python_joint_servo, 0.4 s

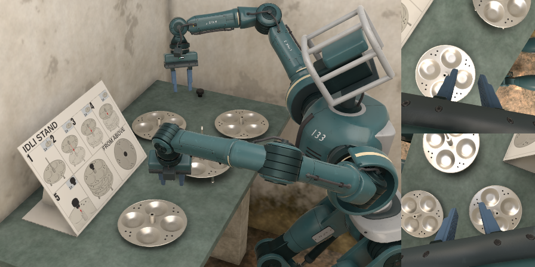R joints -27 132 16 77 -32 86 -96, 457 -402 188, -3 30 -95, 100 9 0, 40. L joints 125 21 -126 76 -33 69 -64, 522 64 152, -6 -38 -92, -99 16 0, 40. Torso joints 249. Base. Camera 572 1268 1090, -9 -83 -55, -99 11 0
right.servo_j([-0.465, 2.311, 0.280, 1.342, -0.558, 1.494, -1.674])
right.gripper.move(0.040)
left.servo_j([2.181, 0.368, -2.195, 1.322, -0.569, 1.206, -1.112])
left.gripper.move(0.040)
torso.move(0.249)
base.move(0.000, 0.000, 0.000)

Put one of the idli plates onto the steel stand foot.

right.servo_j([-0.543, 2.246, 0.197, 1.319, -0.467, 1.200, -1.314])
left.servo_j([2.054, 0.421, -2.216, 1.325, -0.665, 0.892, -0.767])
